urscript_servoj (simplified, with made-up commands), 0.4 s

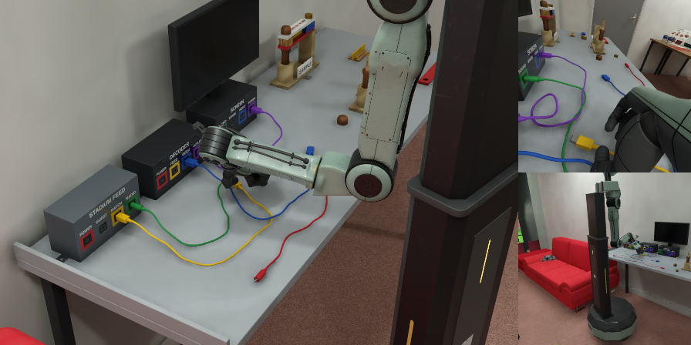R joints -30 -3 101 -43 -107 131, 469 35 34, 38 -9 -92, -23 -97 0, 14, tips 22 33 129, 23 80 131, 8 52 90, -13 48 79. Torso joints 720. Base. Camera -642 1056 1073, 60 -58 -56, -70 -72 0
servoj([-0.5196, -0.0474, 1.7609, -0.7499, -1.8635, 2.2917])
rq_move(223)
set_thumb([0.022, 0.033, 0.129])
set_index([0.023, 0.080, 0.131])
set_middle([0.008, 0.052, 0.090])
set_ring([-0.013, 0.048, 0.079])
set_torso([0.720])
set_base([0.000, 0.000, 0.0000])

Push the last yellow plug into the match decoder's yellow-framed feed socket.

servoj([-0.4907, -0.0561, 1.6953, -0.7432, -1.7529, 2.2784])
rq_move(222)
set_index([0.023, 0.081, 0.130])
set_base([0.000, 0.000, -0.0004])
